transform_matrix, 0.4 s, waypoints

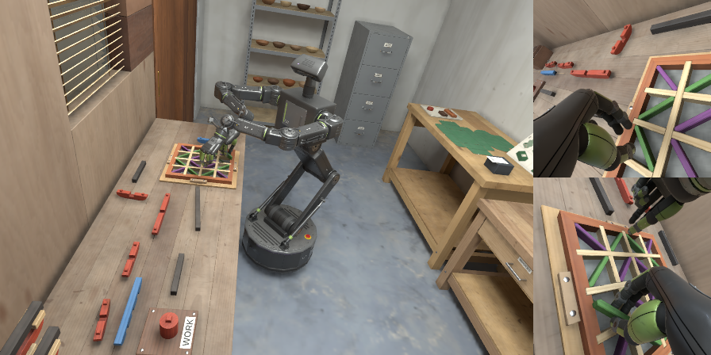R 471 -94 66, 0 -10 -100, 100 7 -1, 6, tips 15 35 124, 24 57 125, 6 57 124, -11 42 58, -22 42 52. L 639 -30 93, -1 0 -100, -99 -14 1, 18, tips 14 -30 125, 24 -63 126, 6 -63 126, -10 -40 66, -21 -39 60. Base. Camera 1470 1150 984, -61 -57 -54, -74 66 14
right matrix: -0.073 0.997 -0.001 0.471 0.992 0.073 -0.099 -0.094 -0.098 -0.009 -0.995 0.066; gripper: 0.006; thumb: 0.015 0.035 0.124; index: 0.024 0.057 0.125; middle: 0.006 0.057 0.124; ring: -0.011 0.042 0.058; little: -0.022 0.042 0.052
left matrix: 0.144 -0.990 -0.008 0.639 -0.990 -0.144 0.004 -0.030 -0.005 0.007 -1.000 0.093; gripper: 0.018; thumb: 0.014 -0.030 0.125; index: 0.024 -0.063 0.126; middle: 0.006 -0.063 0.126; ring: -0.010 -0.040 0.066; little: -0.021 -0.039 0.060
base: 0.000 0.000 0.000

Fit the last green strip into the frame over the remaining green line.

right matrix: -0.074 0.997 -0.003 0.475 0.992 0.073 -0.098 -0.094 -0.097 -0.010 -0.995 0.065; gripper: 0.000; thumb: 0.016 0.041 0.122; index: 0.024 0.054 0.124; middle: 0.006 0.054 0.124; ring: -0.011 0.042 0.057
left matrix: 0.144 -0.990 -0.007 0.639 -0.990 -0.144 0.004 -0.030 -0.005 0.007 -1.000 0.093; thumb: 0.015 -0.030 0.125
